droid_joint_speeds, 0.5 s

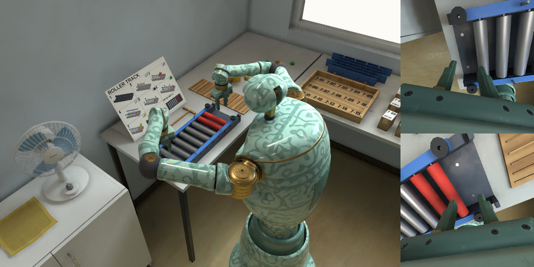R joints 92 59 -75 109 -135 120 28, 490 -297 911, 0 -1 -100, -34 -94 1, 41. L joints 108 29 -97 91 -117 104 0, 547 129 915, 0 0 -100, -48 -88 0, 41. Torso joints 237. Base. Camera -208 875 1998, 43 -59 -69, -83 -55 -5

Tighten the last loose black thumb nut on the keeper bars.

[0.24, -0.11, -0.32, -0.28, 0.19, -0.22, -1.95, 0.63, -0.23, 0.14, 0.30, 0.34, -0.32, 0.27, 2.09, 0.62, 0.000, 0.000, 0.000, 0.000]
